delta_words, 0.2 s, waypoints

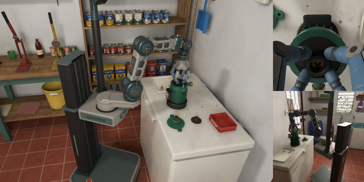R 302 720 1258, -1 100 0, 56 0 83, 39, tips 0 -29 157, 27 0 158, 0 29 157, -31 0 157. Base. Camera 927, 0 54 84, 100 -1 0

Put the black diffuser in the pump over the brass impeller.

R up 11 open 36t500479500i523500500m500521500r480500500 B500500500
